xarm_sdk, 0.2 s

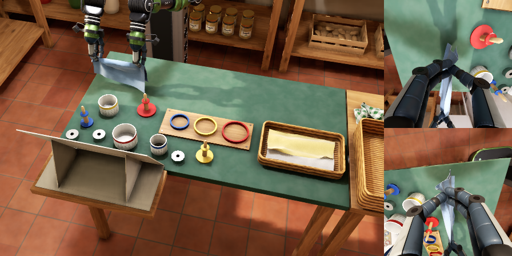R 505 -96 148, 3 0 -100, -100 -1 -3, 0, tips 0 -11 146, 12 2 146, -12 3 147. L 503 88 149, 3 0 -100, 100 1 3, 0, tips 0 9 145, 12 0 145, -12 -1 146. Base. Camera 1644 569 1187, -63 -14 -76, -24 97 1
right.set_servo_cartesian([504.8, -96.0, 148.5, -178.3, -0.2, -89.6])
right.set_gripper_position(0)
right.move_thumb(0.0, -10.9, 146.3)
right.move_index(11.5, 2.4, 145.6)
right.move_middle(-11.5, 2.8, 147.0)
left.set_servo_cartesian([503.2, 88.4, 148.9, 178.3, 0.0, 90.6])
left.set_gripper_position(0)
left.move_thumb(0.0, 9.1, 144.9)
left.move_index(11.5, -0.4, 145.0)
left.move_middle(-11.5, -0.6, 145.6)
base.move(0.0, 0.0, 0.0)

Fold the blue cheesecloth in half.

right.set_servo_cartesian([501.5, -96.2, 132.8, -177.7, 0.1, -89.6])
right.move_thumb(0.0, 25.6, 122.5)
right.move_index(11.5, -21.0, 131.2)
right.move_middle(-11.5, -25.1, 130.2)
left.set_servo_cartesian([500.2, 89.0, 133.2, 177.9, 0.2, 90.5])
left.move_thumb(0.0, -24.1, 122.8)
left.move_index(11.5, 22.4, 130.6)
left.move_middle(-11.5, 23.5, 130.3)
